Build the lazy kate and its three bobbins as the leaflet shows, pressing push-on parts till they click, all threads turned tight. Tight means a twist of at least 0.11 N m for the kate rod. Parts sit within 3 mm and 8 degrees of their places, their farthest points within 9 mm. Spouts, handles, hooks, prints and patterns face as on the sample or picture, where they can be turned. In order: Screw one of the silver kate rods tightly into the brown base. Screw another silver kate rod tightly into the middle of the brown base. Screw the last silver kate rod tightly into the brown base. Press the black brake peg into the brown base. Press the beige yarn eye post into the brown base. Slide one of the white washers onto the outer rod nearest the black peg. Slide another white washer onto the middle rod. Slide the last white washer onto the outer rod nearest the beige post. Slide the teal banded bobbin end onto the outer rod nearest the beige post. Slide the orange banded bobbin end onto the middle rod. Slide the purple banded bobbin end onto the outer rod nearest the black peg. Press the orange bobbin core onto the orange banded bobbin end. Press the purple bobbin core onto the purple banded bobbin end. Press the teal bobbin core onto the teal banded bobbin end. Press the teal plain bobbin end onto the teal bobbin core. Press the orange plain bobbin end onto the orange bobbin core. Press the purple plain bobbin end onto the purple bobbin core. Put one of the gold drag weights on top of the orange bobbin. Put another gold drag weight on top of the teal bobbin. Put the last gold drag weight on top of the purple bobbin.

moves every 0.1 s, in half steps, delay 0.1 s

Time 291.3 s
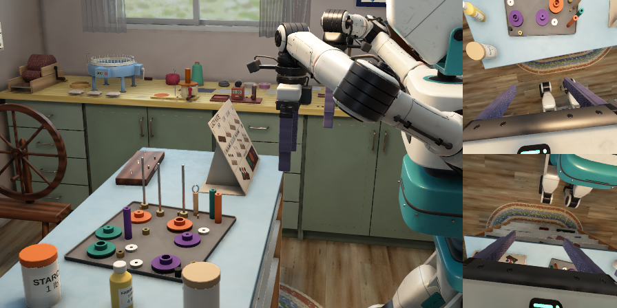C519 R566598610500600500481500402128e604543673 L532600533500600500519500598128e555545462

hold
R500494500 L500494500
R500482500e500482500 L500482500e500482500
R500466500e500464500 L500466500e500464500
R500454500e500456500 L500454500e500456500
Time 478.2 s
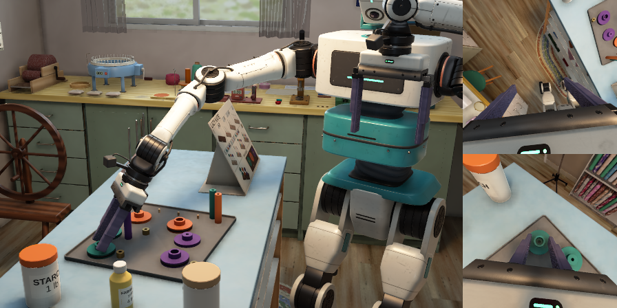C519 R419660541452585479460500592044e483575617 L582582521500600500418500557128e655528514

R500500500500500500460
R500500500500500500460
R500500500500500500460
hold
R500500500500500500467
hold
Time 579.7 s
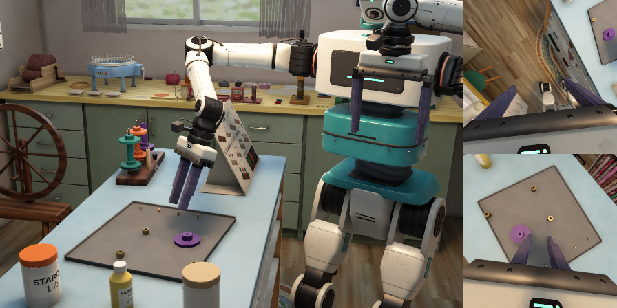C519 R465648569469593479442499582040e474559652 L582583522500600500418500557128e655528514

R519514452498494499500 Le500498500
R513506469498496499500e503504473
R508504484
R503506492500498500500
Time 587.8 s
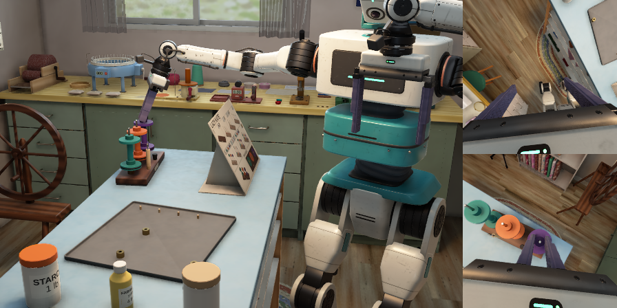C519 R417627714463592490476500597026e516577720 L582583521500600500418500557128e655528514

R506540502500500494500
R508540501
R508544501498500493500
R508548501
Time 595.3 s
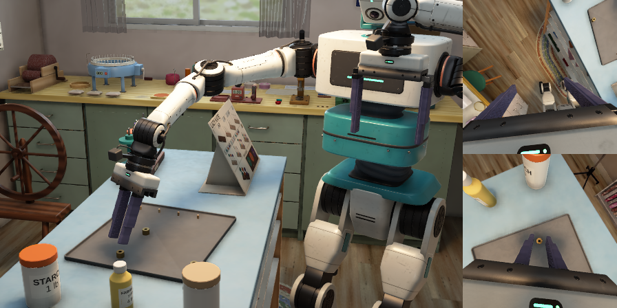C519 R432654535473593474431500572032e483570617 L582583522500600500418500557128e655528514

hold
R500514500
R500526500
R498534499
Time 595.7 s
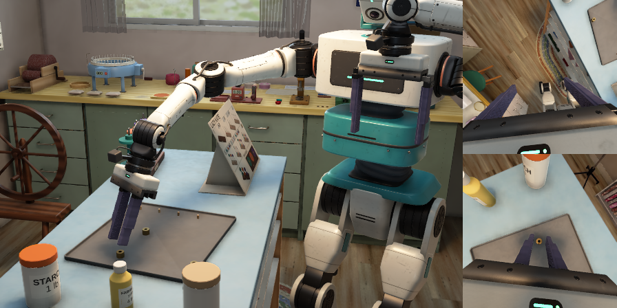C519 R432655535473593474431499572032e483571617 L582583522500600500418500557128e655528514

R497536501
R499528502
R500518500
R498512499
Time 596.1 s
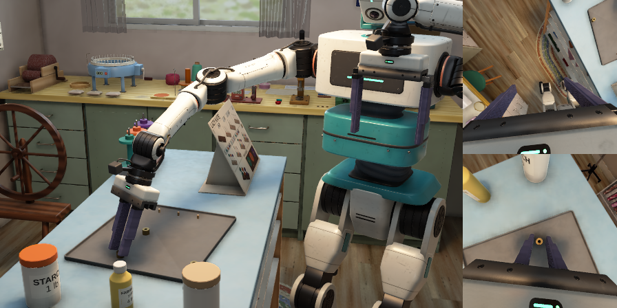C519 R432662535473593474431500572032e485575615 L582583522500600500418500557128e655528514

R500508500
R500504500
hold
R500500500500500500468
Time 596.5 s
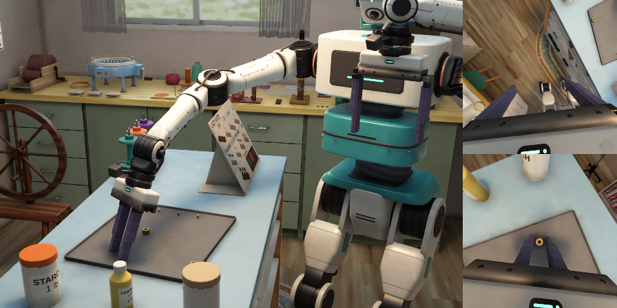C519 R432664535473593474431500572032e485576614 L582583522500600500418500557128e655528514

hold
hold
hold
hold
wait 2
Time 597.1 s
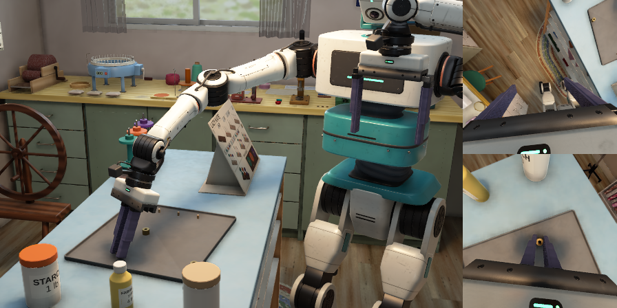C519 R432663535473593474431500572017e485576614 L582583522500600500418500557128e655528514

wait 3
R499482502
R500462506
R502442524
R503432546498502499500
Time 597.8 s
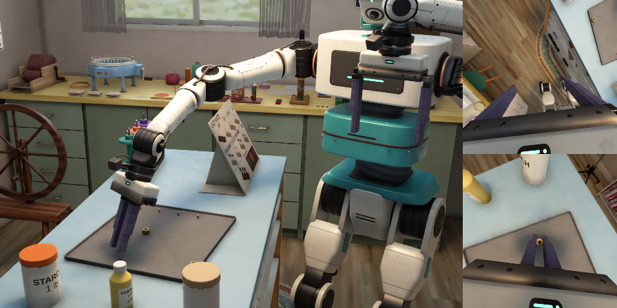C519 R432658536473593474431499572017e484574616 L582583521500600500418500557128e655528514

R504440573499504497500
R506458591501504498500
R505468599503504499500
R504472603501504498500e487472604
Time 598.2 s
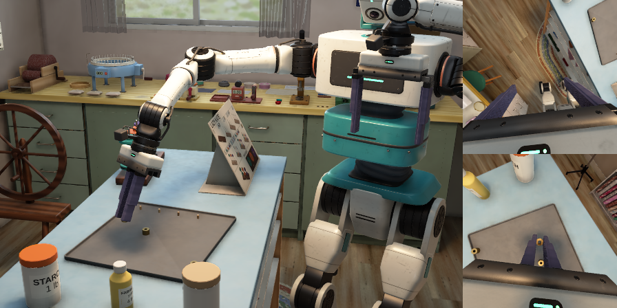C519 R433646553472592474433500574017e475563636 L582583522500600500418500557128e655528514

R503474605501506498500
R502474603501506498500
R499474604503506499500
R498472603
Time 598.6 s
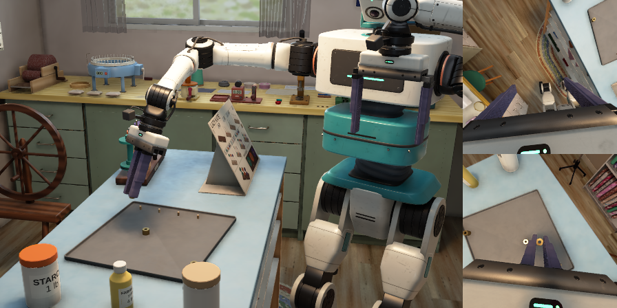C519 R433640576471593475436500577017e474559660 L582583522500600500418500557128e655528514

R496472602500504500500
R494472602500506500500
R492472601503506499500
R492472601503504499500
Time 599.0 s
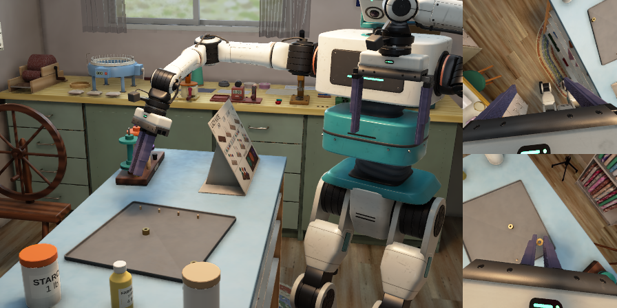C519 R432633599470592477439500579017e479560682 L582583522500600500418500557128e655528514

R490470600500504500500
R490470600500506500500
R488470600501506498500e547526559
R486470601503506499500
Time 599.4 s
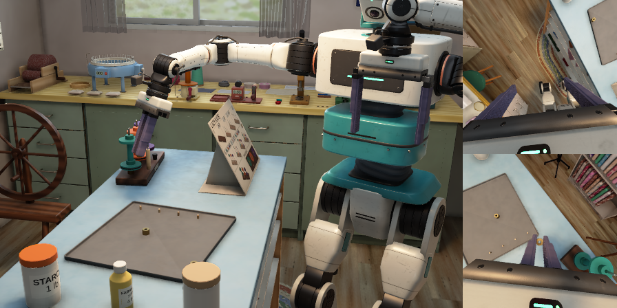C519 R430627622469593478442500581017e489563699 L582583522500600500418500557128e655528514

R484472600502506501500
R482472600
R482474600500504500500
R480476599500506500500e535518527
